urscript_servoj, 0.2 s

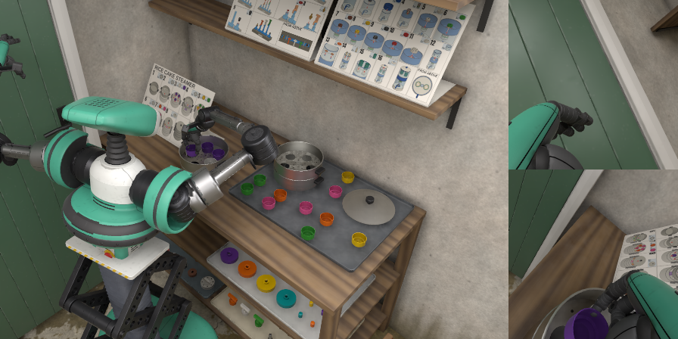R joints 125 32 -112 106 117 -42 -13, 454 34 979, -1 -1 -100, 24 97 -2, 27, tips 15 18 124, 15 74 125, 6 45 62, -10 42 56, -22 41 51. L joints 126 108 -16 124 82 -107 36, 149 471 1383, 72 30 -62, -44 -48 -75, 96, tips 15 12 123, 21 -106 124, 4 -106 125, -13 -107 122, -28 -104 102. Torso joints 216. Base. Camera -699 -896 2052, 68 38 -63, 49 -87 0
servoj([2.1779, 0.5669, -1.9478, 1.8496, 2.0438, -0.7384, -0.2244]) # right
rq_move(184) # right
set_thumb([0.015, 0.018, 0.124]) # right
set_index([0.015, 0.074, 0.125]) # right
set_middle([0.006, 0.045, 0.062]) # right
set_ring([-0.010, 0.042, 0.056]) # right
set_little([-0.022, 0.041, 0.051]) # right
servoj([2.2062, 1.8915, -0.2854, 2.1711, 1.4285, -1.8690, 0.6323]) # left
rq_move(0) # left
set_thumb([0.015, 0.012, 0.123]) # left
set_index([0.021, -0.106, 0.124]) # left
set_middle([0.004, -0.106, 0.125]) # left
set_ring([-0.013, -0.107, 0.122]) # left
set_little([-0.028, -0.104, 0.102]) # left
set_torso([0.216])
set_base([0.000, 0.000, 0.0000])

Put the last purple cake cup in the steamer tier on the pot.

servoj([2.1735, 0.5673, -1.9527, 1.8530, 2.0314, -0.7247, -0.2220]) # right
rq_move(224) # right
set_thumb([0.016, 0.032, 0.122]) # right
set_index([0.017, 0.059, 0.123]) # right
set_ring([-0.010, 0.042, 0.057]) # right
set_little([-0.021, 0.041, 0.052]) # right
servoj([2.2069, 1.8922, -0.2865, 2.1712, 1.4285, -1.8683, 0.6320]) # left
set_base([0.000, 0.000, 0.0001])
